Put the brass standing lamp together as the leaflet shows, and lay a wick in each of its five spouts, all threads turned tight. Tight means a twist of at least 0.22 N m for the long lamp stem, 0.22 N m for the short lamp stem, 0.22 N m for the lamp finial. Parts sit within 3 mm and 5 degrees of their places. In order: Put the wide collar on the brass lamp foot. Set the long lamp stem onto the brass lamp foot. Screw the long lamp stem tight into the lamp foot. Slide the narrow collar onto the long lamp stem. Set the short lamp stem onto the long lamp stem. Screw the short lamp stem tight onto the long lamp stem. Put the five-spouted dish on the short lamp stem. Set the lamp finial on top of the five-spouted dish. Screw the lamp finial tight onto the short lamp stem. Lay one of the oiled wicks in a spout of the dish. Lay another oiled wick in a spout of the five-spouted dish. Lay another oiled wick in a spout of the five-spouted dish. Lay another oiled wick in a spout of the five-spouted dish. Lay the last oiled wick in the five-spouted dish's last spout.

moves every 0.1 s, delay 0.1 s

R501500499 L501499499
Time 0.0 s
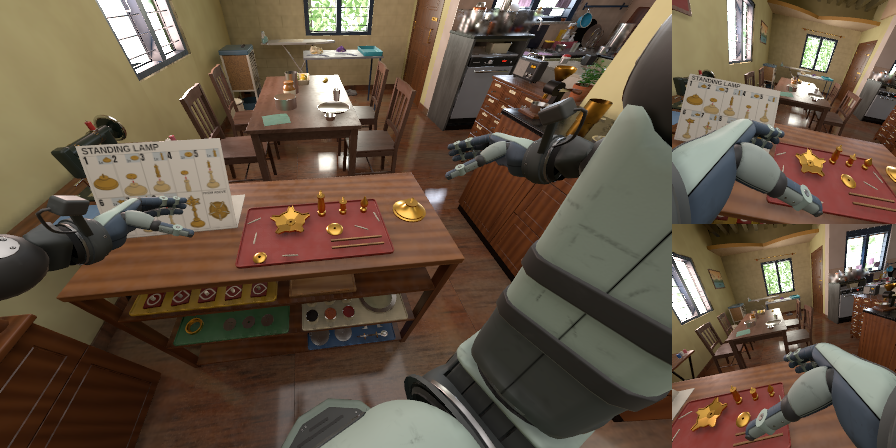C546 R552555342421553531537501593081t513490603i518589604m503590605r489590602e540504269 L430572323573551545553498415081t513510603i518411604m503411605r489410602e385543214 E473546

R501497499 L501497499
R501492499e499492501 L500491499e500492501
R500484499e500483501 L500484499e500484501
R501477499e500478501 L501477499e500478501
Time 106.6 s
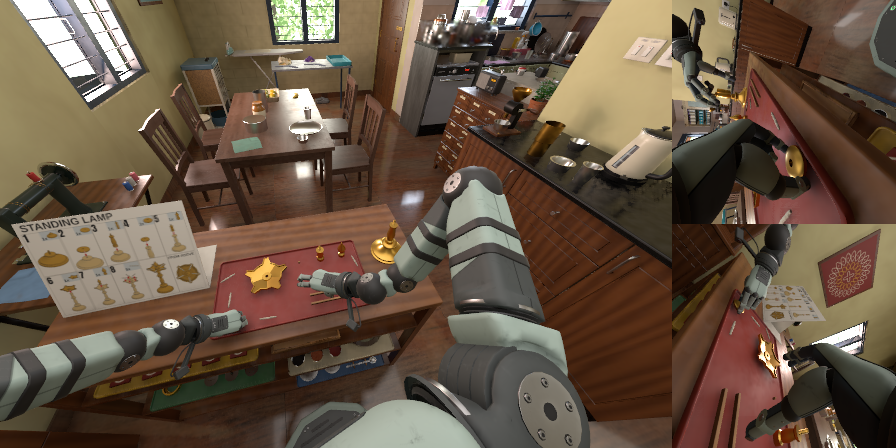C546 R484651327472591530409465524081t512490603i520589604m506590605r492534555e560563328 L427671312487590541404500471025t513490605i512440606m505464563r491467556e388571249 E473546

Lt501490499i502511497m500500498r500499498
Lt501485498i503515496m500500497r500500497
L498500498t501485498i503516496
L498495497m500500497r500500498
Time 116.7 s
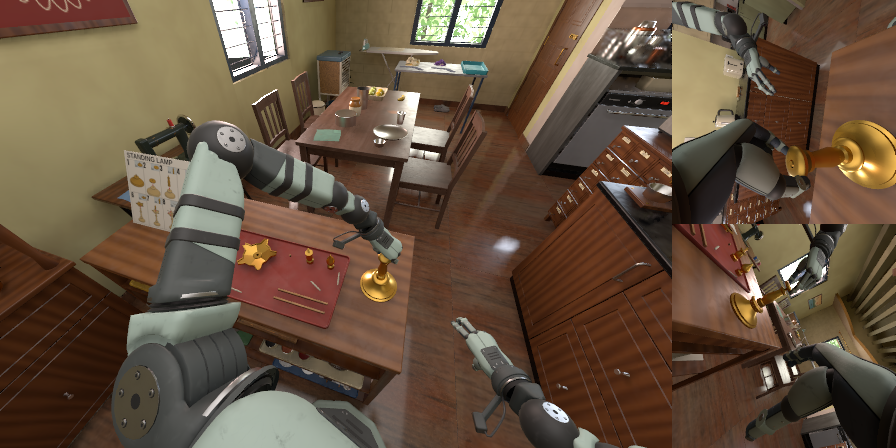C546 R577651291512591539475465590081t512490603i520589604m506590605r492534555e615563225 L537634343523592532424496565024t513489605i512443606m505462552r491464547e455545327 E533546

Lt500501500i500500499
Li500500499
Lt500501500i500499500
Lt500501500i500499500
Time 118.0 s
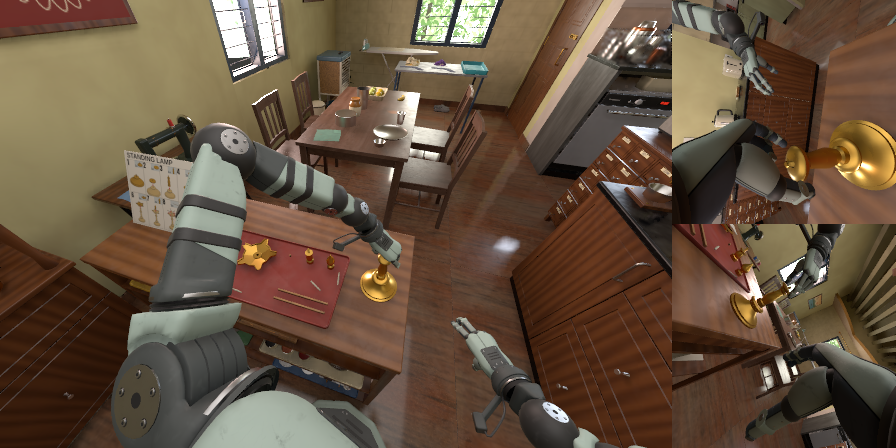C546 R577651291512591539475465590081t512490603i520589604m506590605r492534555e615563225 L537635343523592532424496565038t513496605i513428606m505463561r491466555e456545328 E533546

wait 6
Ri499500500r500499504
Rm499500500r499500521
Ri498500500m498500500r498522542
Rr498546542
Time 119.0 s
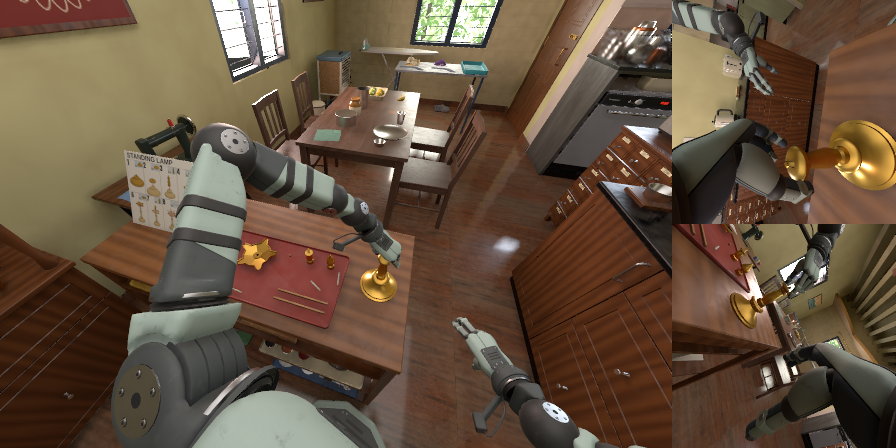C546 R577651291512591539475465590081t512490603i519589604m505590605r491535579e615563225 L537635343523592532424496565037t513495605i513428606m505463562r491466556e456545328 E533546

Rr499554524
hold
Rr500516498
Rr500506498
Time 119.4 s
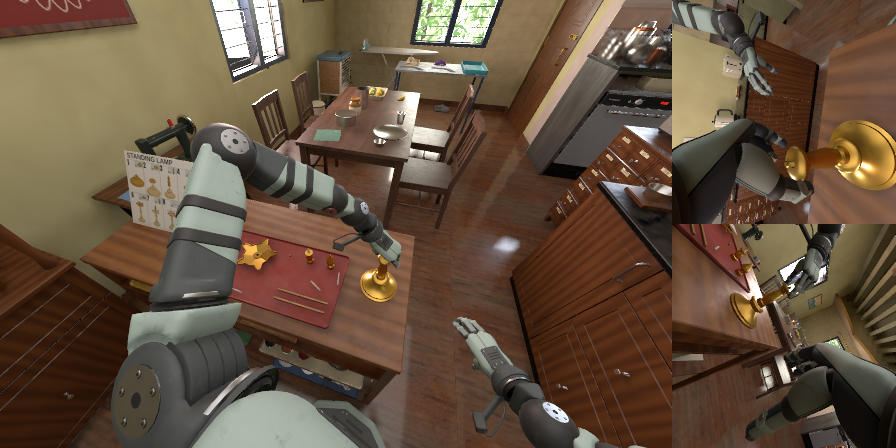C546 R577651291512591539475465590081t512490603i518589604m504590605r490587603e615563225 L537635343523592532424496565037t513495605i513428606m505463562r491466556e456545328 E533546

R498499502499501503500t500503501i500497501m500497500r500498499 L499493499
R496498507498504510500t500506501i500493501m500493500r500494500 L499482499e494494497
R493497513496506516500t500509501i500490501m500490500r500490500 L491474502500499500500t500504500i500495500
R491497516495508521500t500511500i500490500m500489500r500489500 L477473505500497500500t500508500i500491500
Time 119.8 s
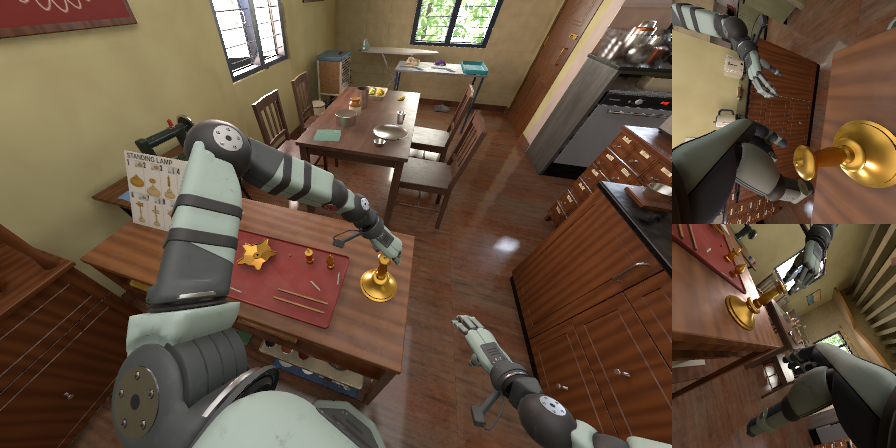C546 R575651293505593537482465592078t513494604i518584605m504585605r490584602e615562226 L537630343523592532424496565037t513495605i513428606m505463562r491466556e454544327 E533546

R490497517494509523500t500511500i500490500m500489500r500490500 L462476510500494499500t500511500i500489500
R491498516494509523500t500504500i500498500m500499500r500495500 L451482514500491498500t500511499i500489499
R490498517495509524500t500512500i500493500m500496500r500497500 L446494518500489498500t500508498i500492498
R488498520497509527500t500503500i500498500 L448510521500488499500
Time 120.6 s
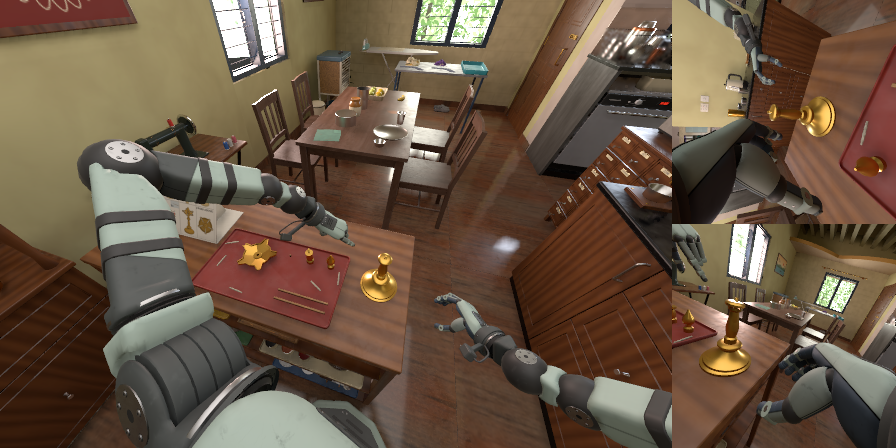C546 R564649311442573535533482593052t513508605i518572605m504572605r490573602e613568235 L496633360514591539406499535061t513510603i513411604m505463562r491466556e418550317 E533546

R487500520507512530500 L452527517501487500500
R486500521509511529500 L457528514501490500500
R485501521511511529500 L469529510500493500500
R485502521513512529500 L485527505500496500500
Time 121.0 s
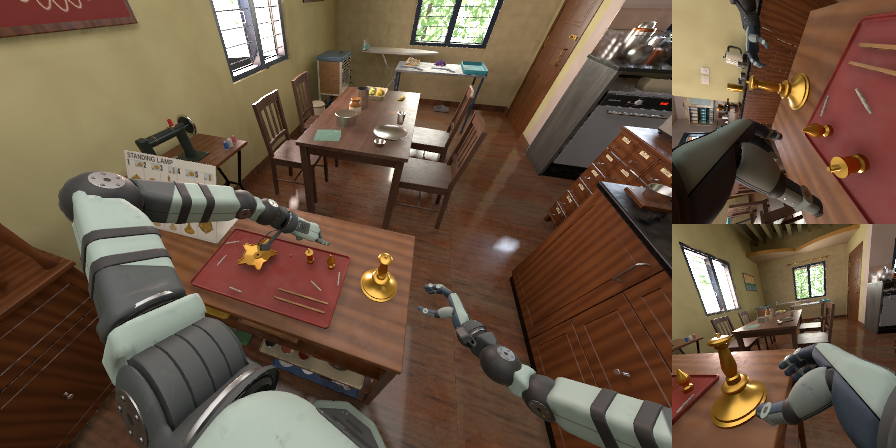C546 R558648320425543550551490585052t513507605i518572605m504572605r490573602e612581237 L479643367509591541402500521061t513511603i513411604m505463562r491466556e410558315 E533546

R485502520513511528500 L495520501
R483501520512510524500 L500509499
R481500519509507516500
R480500517504504507500
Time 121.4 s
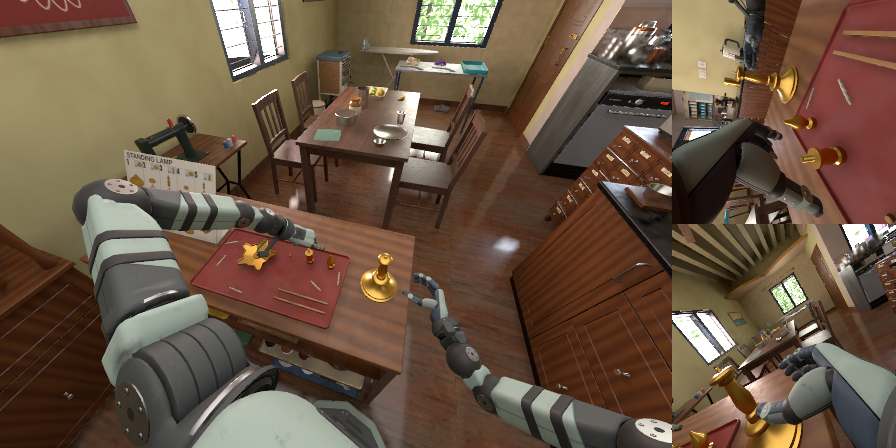C546 R551648330425504566566500575052t513507605i518572605m504572605r490573602e604603241 L477651368508591541402500518061t513511603i513411604m505463562r491466556e410562316 E533546

R486499513501501502500
hold
R499499500 L501498498
R500499498
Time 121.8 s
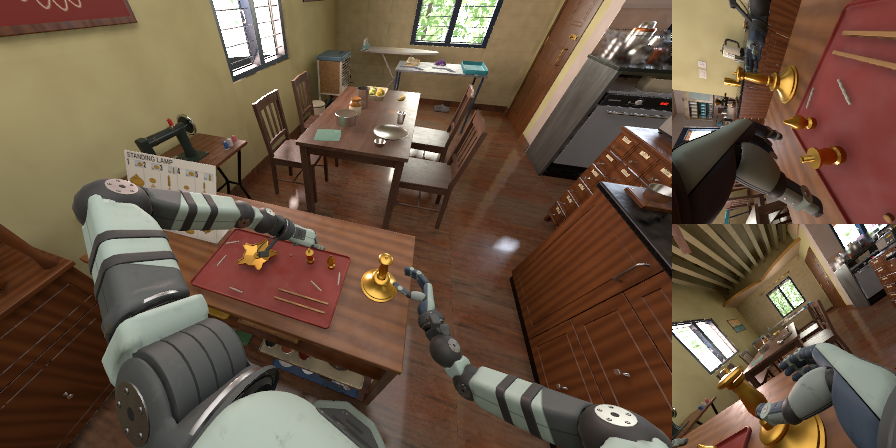C546 R547647334426500567567501574052t513507605i518572605m504572605r490573602e598609246 L477650367508591541402500518061t513511603i513411604m505463562r491466556e410562316 E533546

hold
hold
hold
Li501500500m500501503
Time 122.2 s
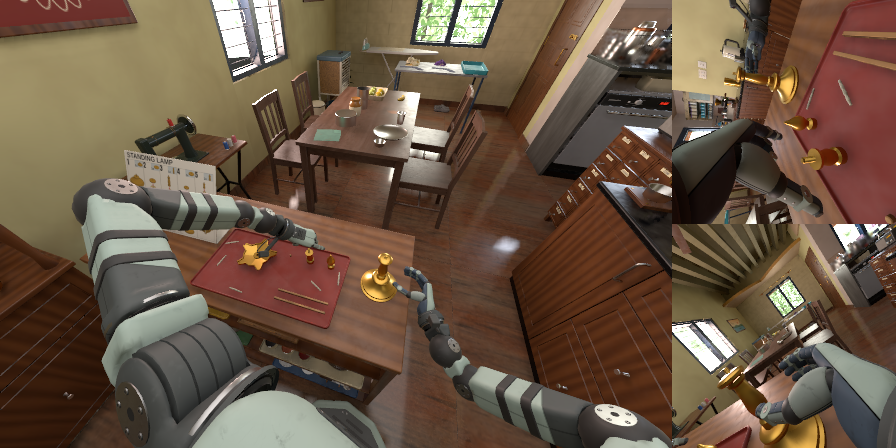C546 R546647335426500567567501574052t513507605i518572605m504572605r490573602e598609246 L477650368508591541402500519061t513511603i513411604m505463562r491466556e410562316 E533546

Li503499500m499497518
Li506499500m499479536
Li506499500m500459537
Lm501452523
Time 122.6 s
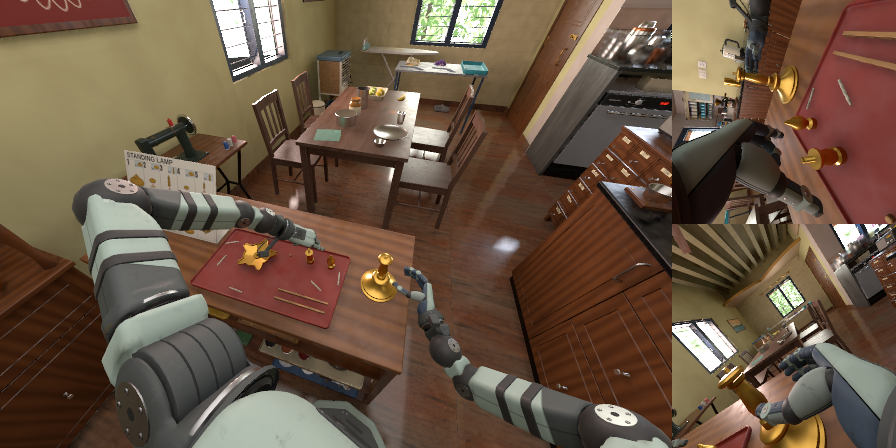C546 R546647334426500567567500574052t513507605i518572605m504572605r490573602e598609246 L477650368508591541402500518070t513511603i518411604m504445598r491466556e410562316 E533546

Lm501469507
Lm501483500
hold
Lt500498501i500504501m500503500
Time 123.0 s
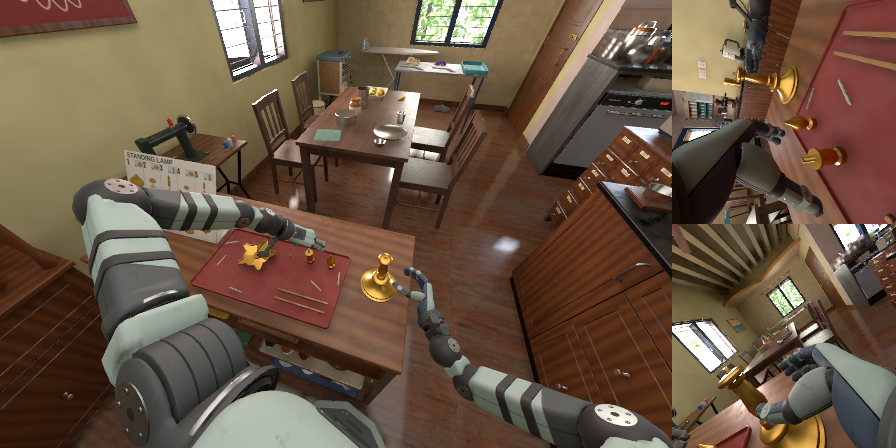C546 R546647334426500567567500574052t513507605i518572605m504572605r490573602e598609246 L477650367508591541402500518081t513511603i520411604m505412605r491466556e410562316 E533546

L500501499t500495501i500508501m500509500
L500504499t500492501i500510501m500511500
L500505499t500490501i500510500m500511500
L500505499t500490501i500510500m500511500
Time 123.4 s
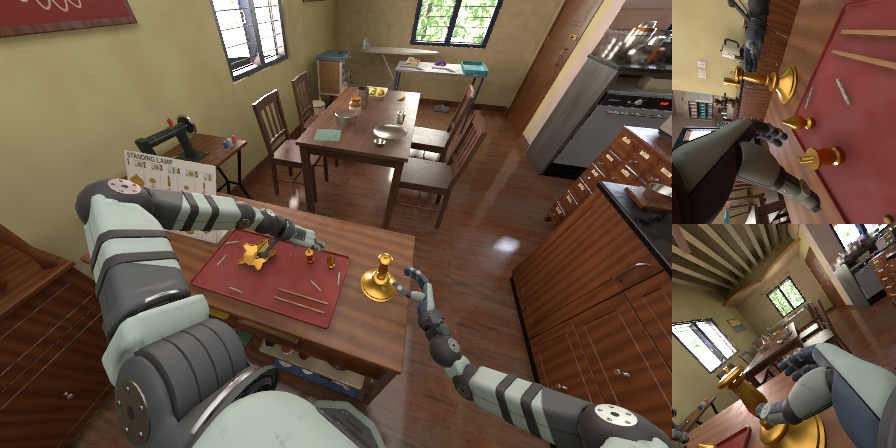C546 R546647334426500567567500574052t513507605i518572605m504572605r490573602e598609246 L477652368508591541402500518068t513503605i520422606m505423605r491466556e411562316 E533546

L500505499t500493499i500511500m500510500
L500506499t500494499i500504500m500505500
L500506499t500493499i500504500m500503500
L500505499t499500500i500501500
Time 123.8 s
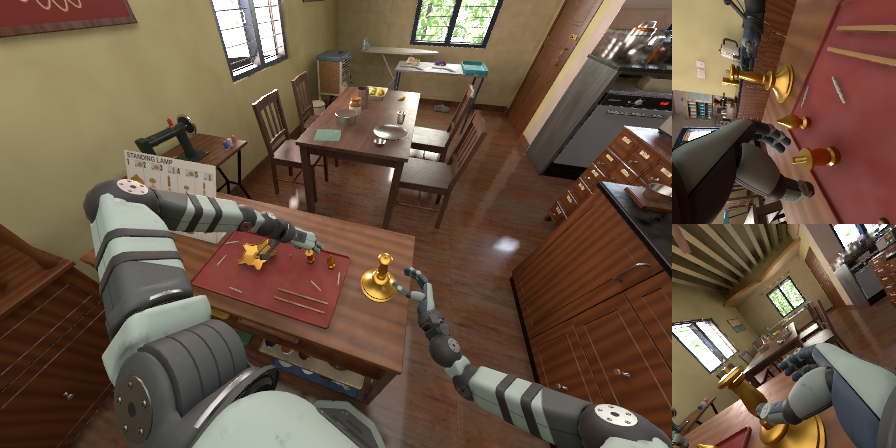C546 R546647334426500567567500574052t513507605i518572605m504572605r490573602e598609246 L477655368508591541402500519051t513495605i520431606m505432605r491466556e412563317 E533546

L500506498t500496500i500504500m500504500r500500499
L500506498t500498500i500502500m500501500r501500500
L500506498t500496500
L500505499t500499500i500501500m500500499
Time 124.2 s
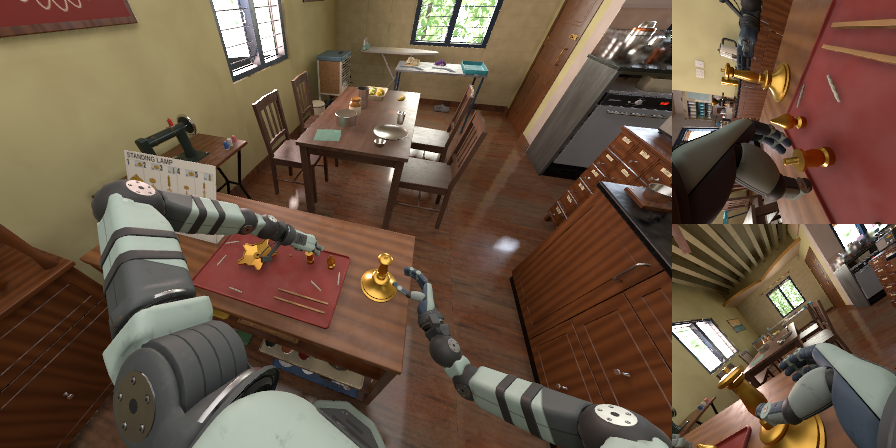C546 R546647334426500567567500574052t513507605i518572605m504572605r490573602e598609246 L477658368508591541402500519045t513491605i520434606m505434605r492466555e413564319 E533546

L500505499t500494499i500503499m500503499r500500499
L500505498t500499500i500500499m500499500r499500500
L500503498t500499500i500499500
Lm500498501
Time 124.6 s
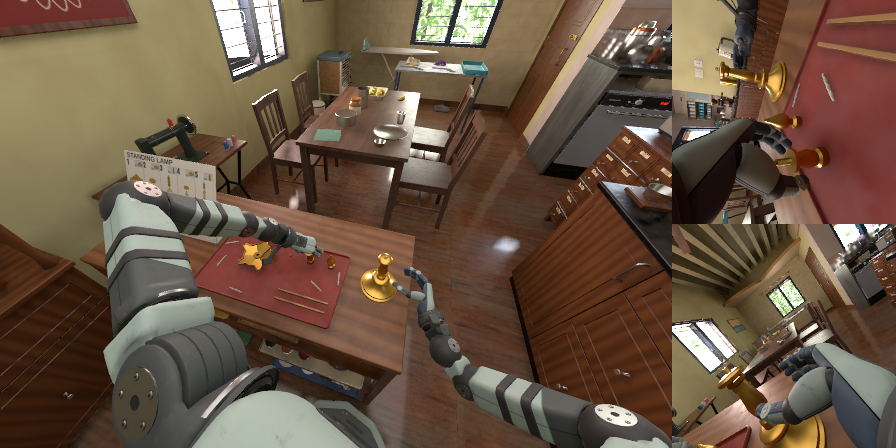C546 R546647334426500567567500574052t513507605i518572605m504572605r490573602e598609246 L477660368508591541402500518041t513488604i520435605m505434605r491466555e414566320 E533546

hold
Lt500498500i500502500m500501500
Lt500495500i500505500m500505500
Lt500495500m500505500
Lt500495500i500505500m500505500
Lt500496500i500505500m500505500
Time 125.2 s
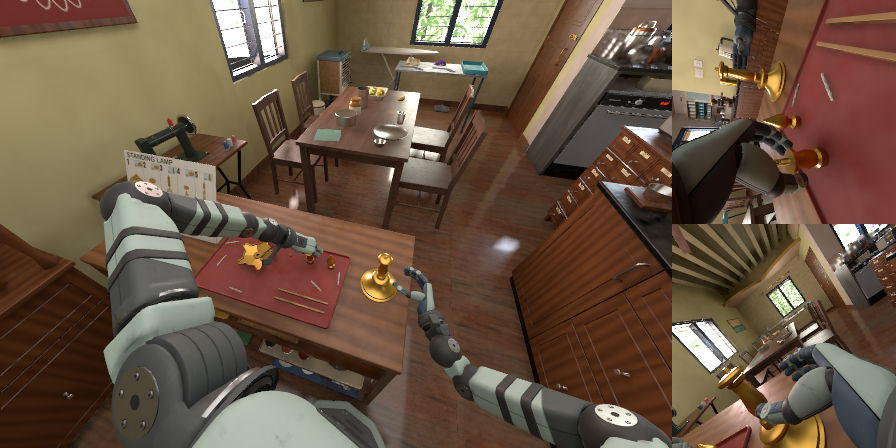C546 R546647334426500567567500574052t513507605i518572605m504572605r490573602e598609246 L477660368508591541402500518034t513484605i520438605m505438605r491466555e414566320 E533546

Lt500496500i500505500m500505500
Lt500496500i500505500m500505500
Lt500498500i500505500m500505500
Lt500501500i500505500m500505500
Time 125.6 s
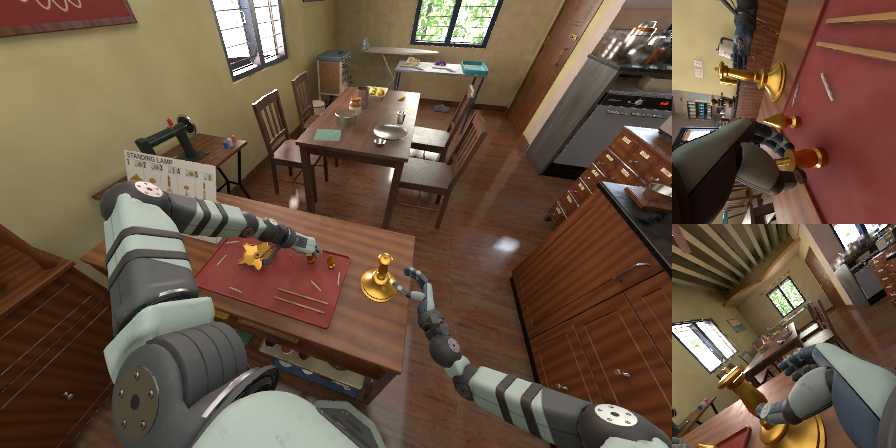C546 R546647334426500567567500574052t513507605i518572605m504572605r490573602e598609246 L477660368508591541402500518024t513481605i520445605m505444605r491466555e414566320 E533546

Li500505500m500505500
Lt500496499i500501499m500501499
Lt500490498i500502499m500501499r500500499
Lt501485497i499503499m500503498r500500497
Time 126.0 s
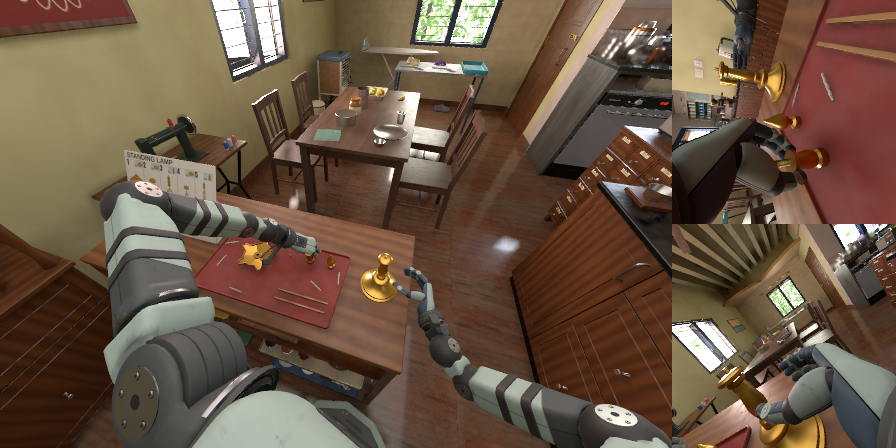C546 R546647334426500567567500574052t513507605i518572605m504572605r490573602e598609246 L477660368508591541402500518022t513482605i520447605m505446605r491466555e414566320 E533546

Lt501485497i499506499m500506498
Li499507498
L500494499i499508497m500507497r500500498
L500489499i499508498r500500498
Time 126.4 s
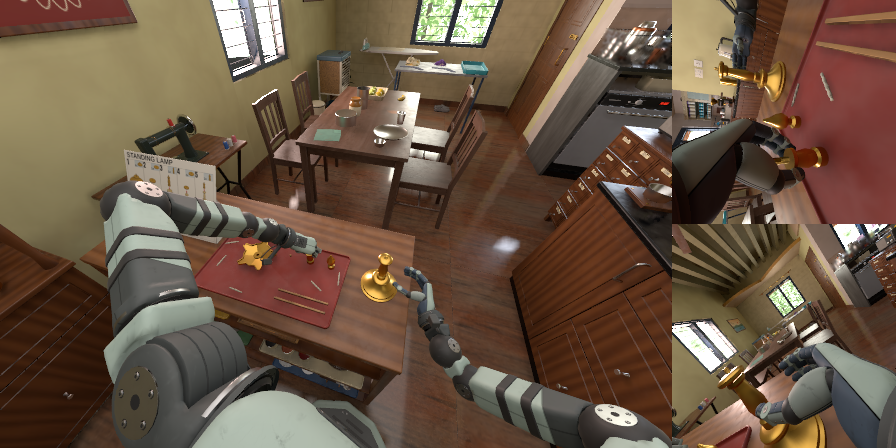C546 R546647334426500567567500574052t513507605i518572605m504572605r490573602e598609246 L477661368508591541402500518019t513478604i520447605m505446605r491466552e414566320 E533546

L501484498i499507498r500500498
L500482498i499506498m499506498r500499498e493496494
L500480498
L500481498r500499498
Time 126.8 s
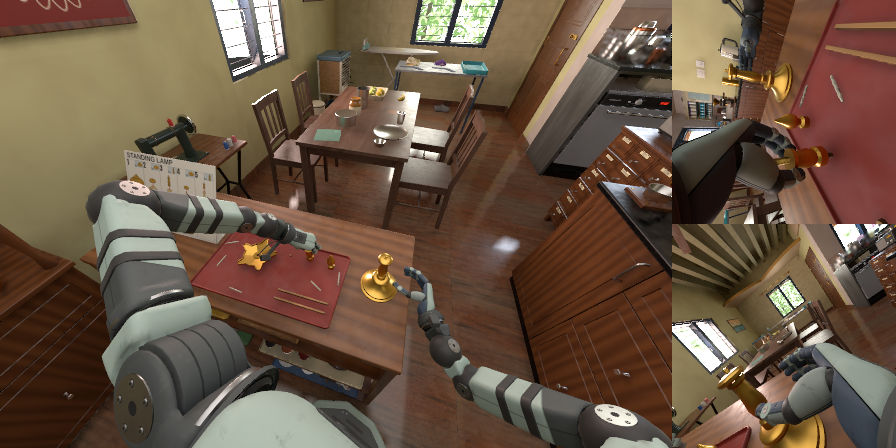C546 R546647334426500567567500574052t513507605i518572605m504572605r490573602e598609246 L477655368508591541402500518019t513479605i520448605m505447605r491466550e412564318 E533546

L500487498
L500494498
Lr500499498
hold
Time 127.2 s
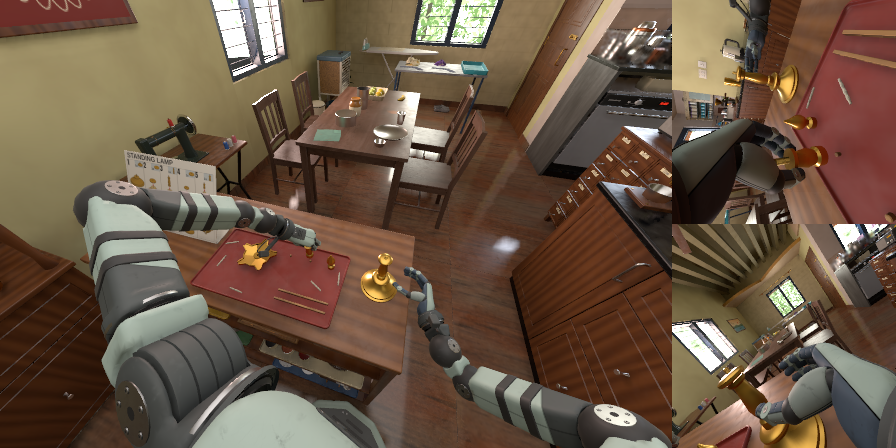C546 R546648334426500567567501574052t513507605i518572605m504572605r490573602e598609246 L477651368508591541402500518019t513479605i520447605m505447605r491464547e410563316 E533546

hold
hold
L501498498
hold
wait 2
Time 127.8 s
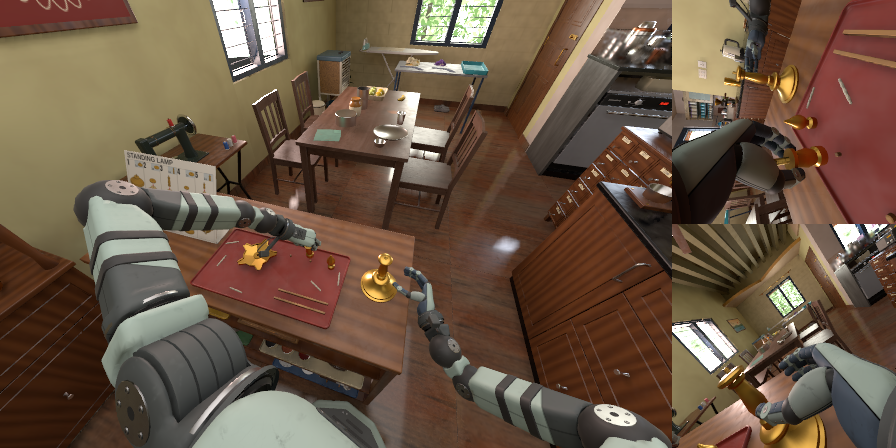C546 R546648334426500567567500574052t513507605i518572605m504572605r490573602e598609246 L477651368508591541402500518019t513479605i520447605m505447605r491464547e410563316 E533546

R493498502 L502486497
R484497506 L505473497500501500500
R479497509 L514460496501504500500
R480498511 L524455494500507501500
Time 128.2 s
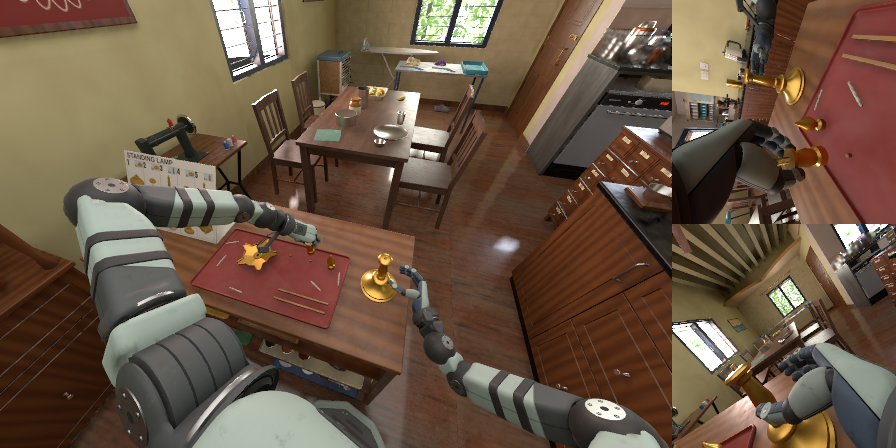C546 R541647337426500567567500574052t513507605i518572605m504572605r490573602e595610249 L480641367509591541402500521019t513478605i520447605m505447605r491464547e410558314 E533546

R482499513 L535455489500511501500
R483499514 L544461484500513501500
R483499515 L549469479500515500500
R482499515 L552474477500515500500e533482511
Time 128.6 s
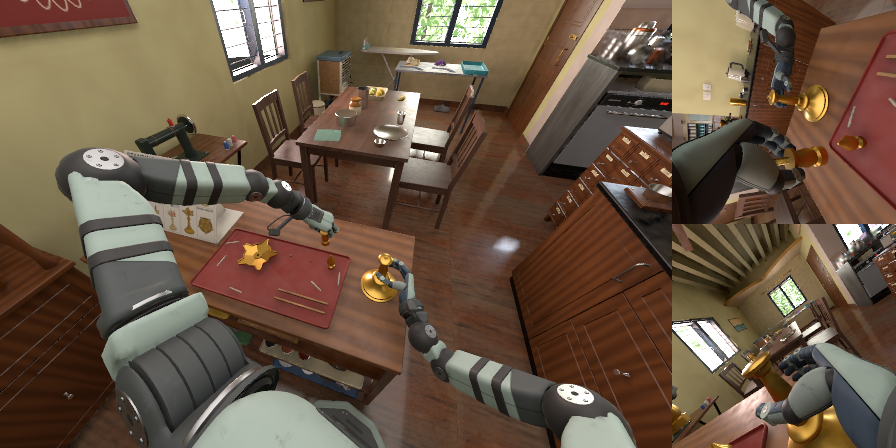C546 R534647343426500567567501574052t513507605i518572605m504572605r490573602e590611252 L495627363514591540407499536019t513478605i520447605m505447605r491464547e416549315 E533546

R484499513 L552475477500514500500
R486499510t500501500i500499500m500498500r500498500 L552474478500512500500
R492499505t500504500i500496500m500495500r500495500 L552475478501511500500
L552479476501511500500
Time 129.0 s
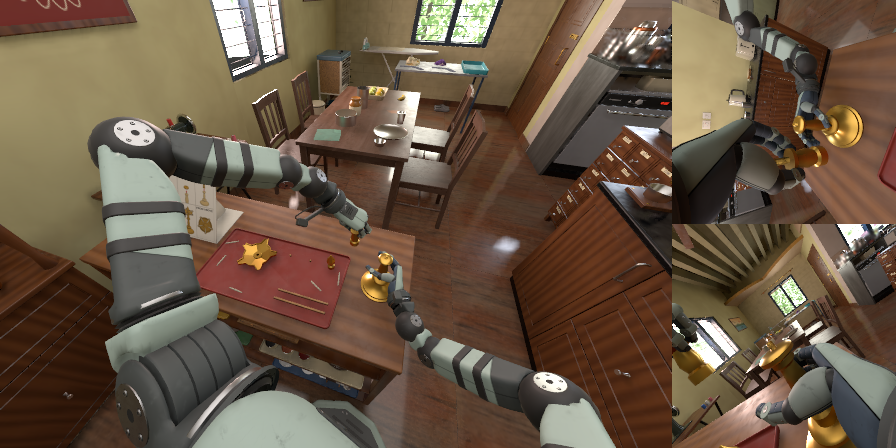C546 R527646348426500567567501574051t513508605i518571605m504571605r490572602e584612256 L517616353521591536415499553019t513478605i520447605m505447605r491464547e431540319 E533546

Rt500504500i500495500m500495500r500495500 L548486476500510500500
Rt500504500i500495500m500495500r500495500 L540495478500509500500
Rt500504500i500495500m500495500r500495500 L524508486500506500500
Rt500504500i500495500m500495500r500495500 L509516493
